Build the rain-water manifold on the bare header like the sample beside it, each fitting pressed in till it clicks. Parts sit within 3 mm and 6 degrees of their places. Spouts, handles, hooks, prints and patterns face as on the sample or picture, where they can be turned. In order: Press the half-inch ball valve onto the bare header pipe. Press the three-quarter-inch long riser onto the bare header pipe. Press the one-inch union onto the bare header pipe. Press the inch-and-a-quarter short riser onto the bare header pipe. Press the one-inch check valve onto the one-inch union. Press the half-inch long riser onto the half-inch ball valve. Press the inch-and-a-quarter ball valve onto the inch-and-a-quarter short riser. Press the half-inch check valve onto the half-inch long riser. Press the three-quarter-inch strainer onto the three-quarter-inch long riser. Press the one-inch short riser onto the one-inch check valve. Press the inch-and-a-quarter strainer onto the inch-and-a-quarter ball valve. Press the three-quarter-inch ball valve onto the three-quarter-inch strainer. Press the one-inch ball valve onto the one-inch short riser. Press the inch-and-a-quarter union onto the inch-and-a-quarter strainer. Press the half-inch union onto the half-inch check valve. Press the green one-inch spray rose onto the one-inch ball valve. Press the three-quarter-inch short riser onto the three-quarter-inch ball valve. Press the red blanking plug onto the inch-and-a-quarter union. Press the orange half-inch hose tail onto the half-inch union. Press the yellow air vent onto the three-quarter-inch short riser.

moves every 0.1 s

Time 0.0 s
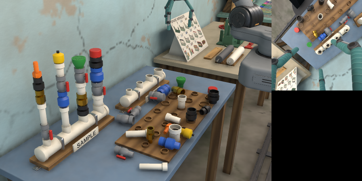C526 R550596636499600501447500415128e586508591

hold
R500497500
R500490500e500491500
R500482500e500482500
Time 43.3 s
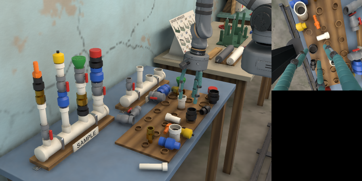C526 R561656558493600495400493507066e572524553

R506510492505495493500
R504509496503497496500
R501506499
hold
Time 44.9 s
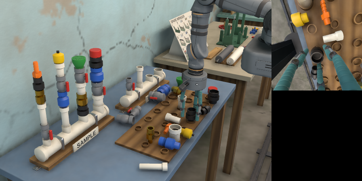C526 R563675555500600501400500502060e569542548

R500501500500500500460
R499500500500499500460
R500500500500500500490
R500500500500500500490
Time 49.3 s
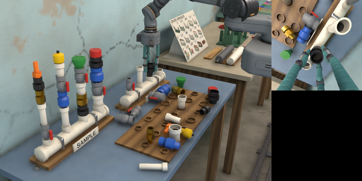C526 R520653641500600500427500432048e552546604

R499503500
R499506500
R500508500
R500511499
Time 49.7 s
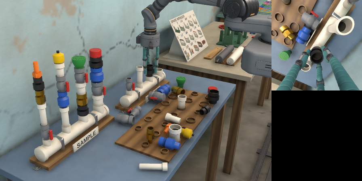C526 R520656641500600500427500432048e552548604

R500513500
R500516500
R500515500
R500517500
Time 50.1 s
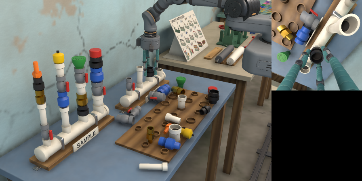C526 R520658641499600500427500432048e551552605

R500518500
R498502502
hold
hold
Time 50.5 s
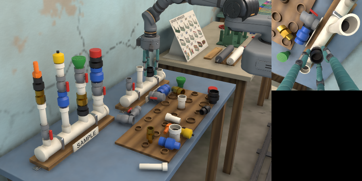C526 R520658641499600500427500432048e551550605

hold
hold
R499502501
R499501501
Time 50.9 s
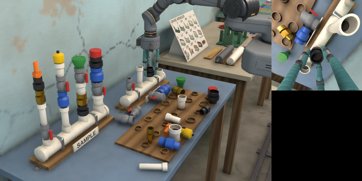C526 R520658641499600500427500432048e551551605

R500500500
hold
R500499500
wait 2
R500499500500500499514
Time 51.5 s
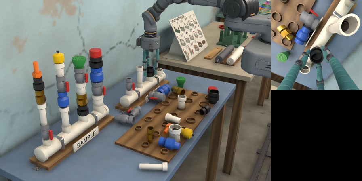C526 R520658641499600500427500432048e551550604

hold
R500499500
hold
hold
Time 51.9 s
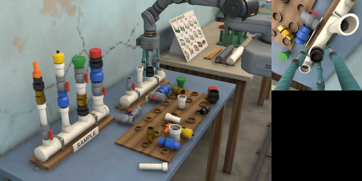C526 R520658641500600500427500432062e551550604

hold
R500498500
R500493500
R501486499
R501477495500501500500
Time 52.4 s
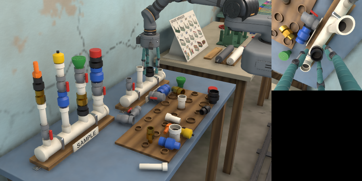C526 R520655641500600500427500432062e551547604

R503472487500502500500
R505476474500505499500
R507483461500507499500
R509490452499507498500
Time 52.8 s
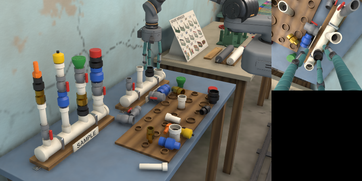C526 R521645631500600501423500437062e551533596

R510494448499507498505
R511496446499506498500
R511497445499505498500
R511498446498504498500
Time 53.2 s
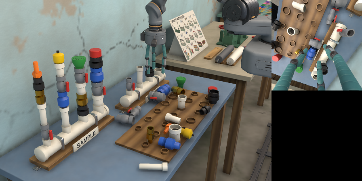C526 R525643607501600500417501444067e550522582

R511498446
R511499446499501498500
R510500446499501498500
R510500446
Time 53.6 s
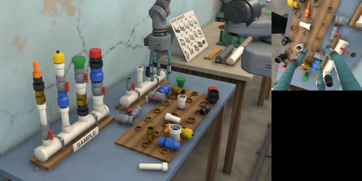C526 R528642584503600498416502446067e548516567

R511501446499499499500
R511503446499498499500
R510504447499498499500
R510505447500497499500e498500459
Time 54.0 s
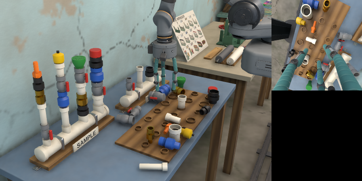C526 R532643560504600498417502445067e546514551

R510507447500496499500
R510509446500496500500
R509511448501496501500
R509514450501496502500
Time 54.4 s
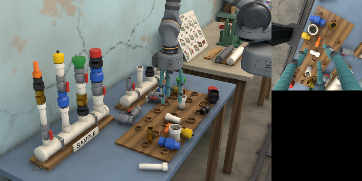C526 R535647536504600499420502440067e544515533

R509518452500497502500
R508521458500498503500
R505521469
R502516482500499502500
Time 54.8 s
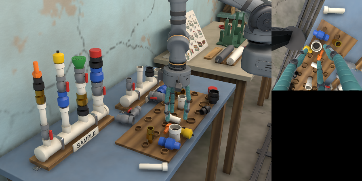C526 R537656518500600500422500437067e542523517

R502510493
R501505499
hold
Re529502496
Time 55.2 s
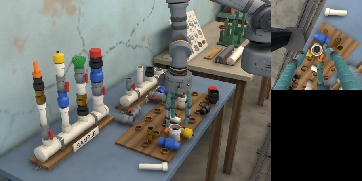C526 R538659516499600500423500437067e541526515

Re529502496
Re528502496
Re528502496
R499499501
hold
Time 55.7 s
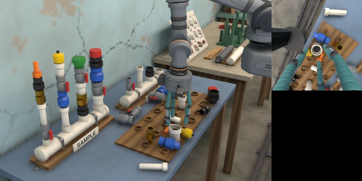C526 R538658516499600500423499437067e541526515

Re527502496
hold
hold
R500505500
R501510500
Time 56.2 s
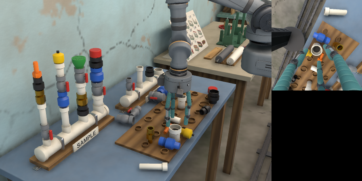C526 R538660516499600500423499437067e541526516

R501516500500501501500
R501521500
R500521500
R500517500
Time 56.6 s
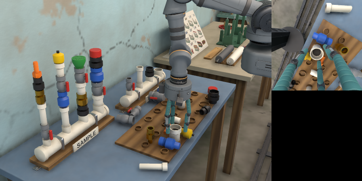C526 R538668516499600500422499437067e538534516

R500510500
R500505500500500500460
R500502500500500500460
R500502500500500500460
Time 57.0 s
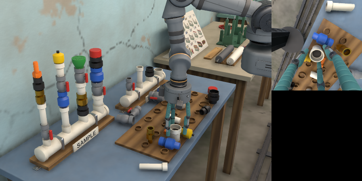C526 R538670516499600500422499437059e537537516

R500501500500500500460
R500500500500500500460
R500500500500500500490
R500500500500500500490
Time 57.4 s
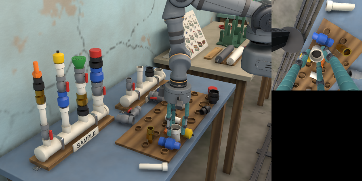C526 R538671516499600500422499437049e537538516

R500500500500500500490
R500499500
R500496500
R500490500
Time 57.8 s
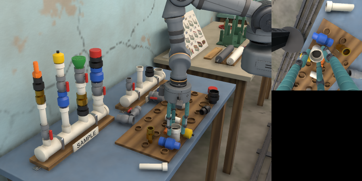C526 R538669516499600500422499437048e537537516

R500480500
R500472500
R500473500
R500479500
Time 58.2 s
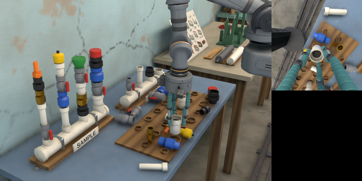C526 R538659516498600500422499437048e540527516

R500489500
hold
R500500500
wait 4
R500500499
hold
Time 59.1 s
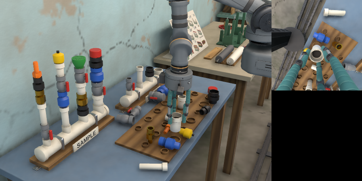C526 R538657516499600500422499437048e542524515

hold
hold
hold
hold
Re488499503
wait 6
R500500501
Re461501497
hold
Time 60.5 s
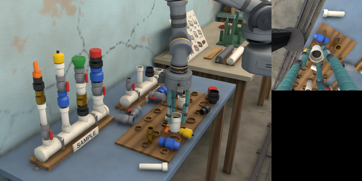C526 R537656515499600500422499437048e539524515

hold
hold
Re498501500
hold
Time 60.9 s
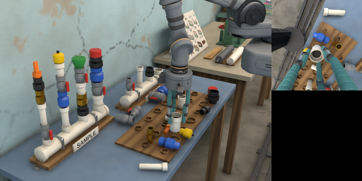C526 R538657516499600500422499438048e532525515

R501499500e508499499
Re510499501
hold
Re508500502
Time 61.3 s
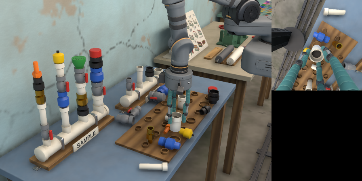C526 R538657516499600499422499438048e535524515

Re512499503
R500500500
Re511499505
Re515500507
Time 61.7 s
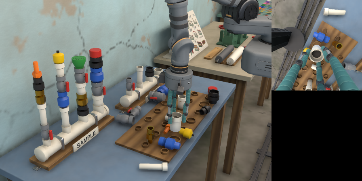C526 R538657516499600499422499438048e538524516

Re517500507
Re518500508
Re520500509
R501500501500499500500
R500499505500497499500
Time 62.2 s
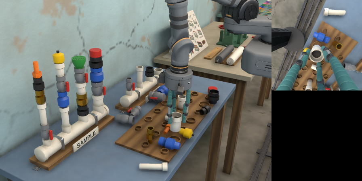C526 R538657516499600499422499437048e538524516

R500497512500495498500
R499495524499492497500
R499493535498489495500e544502568
R498492543497488495500e531498566
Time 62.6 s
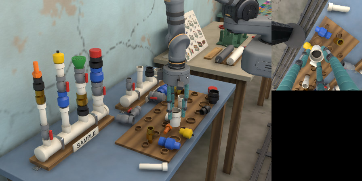C526 R538656523502600498428500431048e537523524

R496489556497483494500
R494486581497482494500e486487583
R494486595497482495500e492487592
R494487597497481497500e506489592
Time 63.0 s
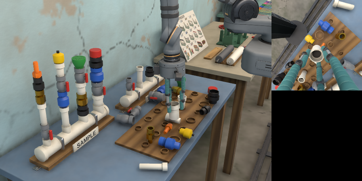C526 R538653534508599492437499422048e535520539

R494488601498480499500
R496488610498480500500e521493599
R497488617499479500500e527493596
R500489617500480500500e534496592
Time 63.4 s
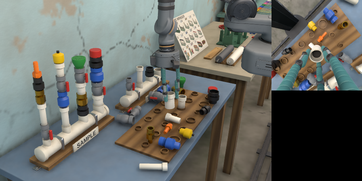C526 R536650555509599488450494414048e538518561

R503489607502481501500
R502492578502485501500
R497495551502486502500
R494495546502486502500e534514532
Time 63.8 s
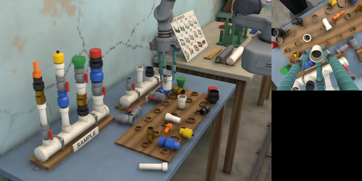C526 R538646593508599490472493404048e555520589

R495496549502486502500e532517528
R497496553501486503500e528518528
R497497553501485504500e519516528
R495497550501484503500e512514525
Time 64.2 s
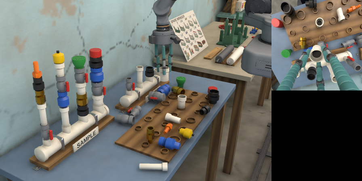C526 R537644615507599492494492400048e567528601

R494497549502483503500e506511523
R495498549502483503500e502510522
R496498547502483503500e498505520
R497499543502483502500
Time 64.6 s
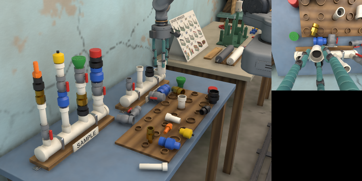C526 R536643636504600494520494402048e569533611

R496499540503482502500
R496500537502482502500
R497500534502483502500
R497502531502483502500
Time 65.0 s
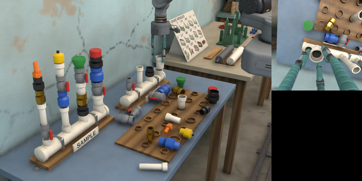C526 R535643653502600497546496411048e570540618

R497503526502484502500
R497507520501488502500
R498511513501492501500
R499511507501496500500
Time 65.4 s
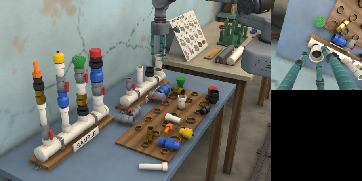C526 R535646661501600499562499422048e570549622

R499508502
R499504500
hold
hold
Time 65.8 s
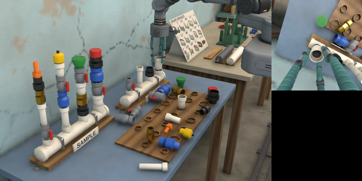C526 R534648662501600499563499422048e570551622

hold
hold
R500502500
R500504501
R500507501
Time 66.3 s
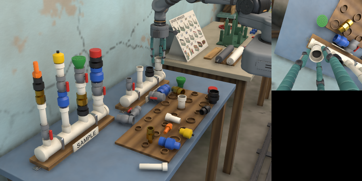C526 R534650662501600499563499422048e569552622

R500508501501500501500
R500511500
R500514500
R500516500
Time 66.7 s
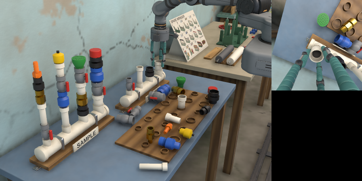C526 R535654662500600500563500422048e569555622

R499516500
R500518500
R499502502
hold
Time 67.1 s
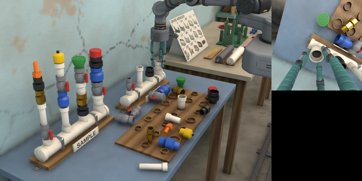C526 R534654662500600500563500422048e569556622

hold
hold
hold
hold
R500501500
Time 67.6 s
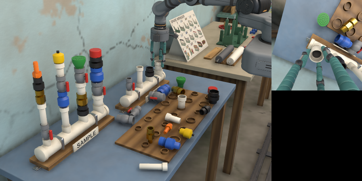C526 R534654662500600500563500422048e569556622

R500500500
hold
R500499500499500499500
hold
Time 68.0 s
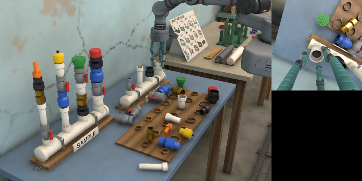C526 R534654662500600500563500422048e569555622

R500498500
hold
hold
R500498499499500499514
hold
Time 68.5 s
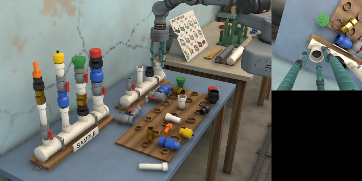C526 R534654662500600500563500422049e569555622

hold
R501500499
hold
hold
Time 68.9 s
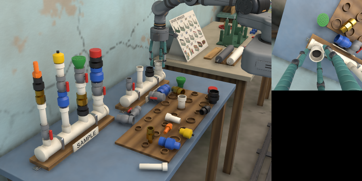C526 R534654662501600499563499422062e569556622

R500498500
R500493500
R501486499499501501500
R502479498498501503500
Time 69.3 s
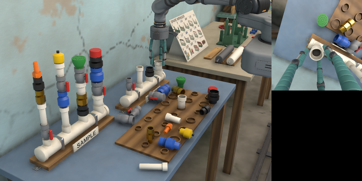C526 R534651662500600499562499422062e569553622

R503476495496501506500
R504479491493502509500
R505485487491503512500
R507490484490505514500
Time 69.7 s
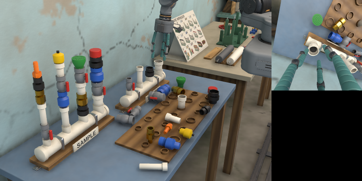C526 R536642658487599491560501420062e577541624

R508494486492505512500
Re511490504
Re496494501
Re491496500
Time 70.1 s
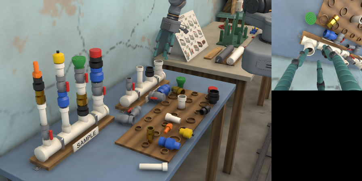C526 R538640655475596486556502417062e583535626

Re490495498
hold
Re492498497
Re490499495
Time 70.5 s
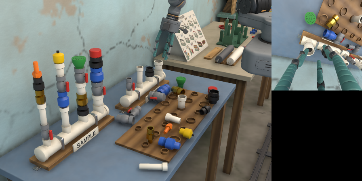C526 R538640655475596486556502417062e580534625

Re491501494
Re492503493
Re493504492
Re494506493
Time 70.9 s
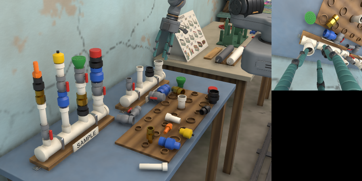C526 R537640655475596485557502418062e576535622

Re495507492
Re495509492
Re496510490
Re496512491
